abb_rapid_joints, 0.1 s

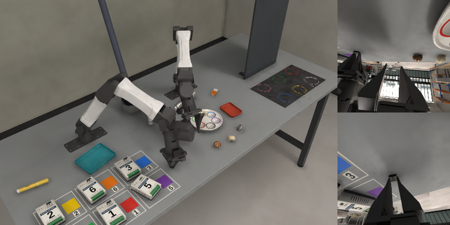R joints 27 35 83 49 102 44, 454 -106 13, 29 -9 -95, 31 95 1, 17. L joints 39 7 118 11 105 10, 412 64 69, 68 -22 -70, 37 93 7, 34. Camera 1183 -716 1060, -60 49 -63, 64 76 -2
T_ROB_R: MoveAbsJ [27.0,34.6,83.1,49.2,102.1,43.5], vmax, fine, tool0;
T_ROB_R: g_MoveTo 16.9;
T_ROB_L: MoveAbsJ [38.8,7.2,118.5,10.6,104.9,9.7], vmax, fine, tool0;
T_ROB_L: g_MoveTo 34.3;

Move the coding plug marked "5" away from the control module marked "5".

T_ROB_R: MoveAbsJ [27.1,34.6,83.1,48.7,101.7,43.6], vmax, fine, tool0;
T_ROB_R: g_MoveTo 28.9;
